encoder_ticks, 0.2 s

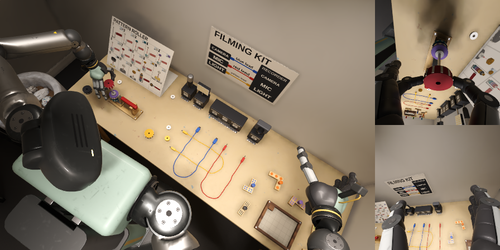R joints 87 133 -58 128 -42 20 -154, 399 -535 600, 92 9 -39, 2 -98 -20, 126, tips 0 -75 145, 23 74 147, 0 74 147, -23 74 147. L joints 98 76 -119 103 -59 12 -53, 451 393 170, 4 -31 -95, 98 17 -2, 49, tips 0 35 135, 23 -79 145, 0 -31 131, -23 -79 144. Torso joints 855. Base. Camera 64 -264 1217, 36 17 -92, 52 -86 4
3039,3556,1393,3503,1574,2275,294,126,0,-75,145,23,74,147,0,74,147,-23,74,147,3161,2909,698,3217,1376,2188,1446,49,0,35,135,23,-79,145,0,-31,131,-23,-79,144,855,0,0,2048

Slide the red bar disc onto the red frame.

3039,3555,1394,3503,1573,2275,295,126,0,-75,145,23,74,147,0,74,147,-23,74,147,3123,2907,693,3186,1429,2221,1421,34,0,29,133,23,-79,145,0,-24,129,-23,-78,145,855,0,0,2048
